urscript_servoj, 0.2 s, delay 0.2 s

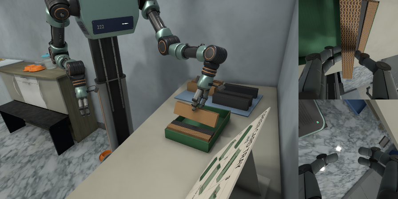R joints -43 7 135 0 -74 22, 261 -266 106, 30 -6 -95, 91 -27 30, 40, tips 0 -29 130, 12 28 131, -12 28 131. L joints 37 -1 58 20 -99 114, 584 148 139, -8 -34 -94, 37 -88 29, 26, tips 0 22 145, 12 -21 146, -12 -21 147. Torso joints 875. Base. Camera 1129 -388 547, -79 44 -43, 52 85 -9
servoj([-0.7548, 0.1238, 2.3517, 0.0051, -1.2944, 0.3808]) # right
rq_move(175) # right
set_thumb([0.000, -0.029, 0.130]) # right
set_index([0.012, 0.028, 0.131]) # right
set_middle([-0.012, 0.028, 0.131]) # right
servoj([0.6395, -0.0181, 1.0056, 0.3420, -1.7193, 1.9884]) # left
rq_move(203) # left
set_thumb([0.000, 0.022, 0.145]) # left
set_index([0.012, -0.021, 0.146]) # left
set_middle([-0.012, -0.021, 0.147]) # left
set_torso([0.875])
set_base([0.000, 0.000, 0.0000])

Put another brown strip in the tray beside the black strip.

servoj([-0.7537, 0.1221, 2.3513, 0.0041, -1.2952, 0.3794]) # right
set_middle([-0.012, 0.027, 0.130]) # right
servoj([0.6304, -0.0158, 0.9717, 0.3360, -1.6715, 1.9610]) # left
rq_move(232) # left
set_thumb([0.000, 0.015, 0.143]) # left
set_index([0.012, -0.016, 0.145]) # left
set_middle([-0.012, -0.014, 0.145]) # left
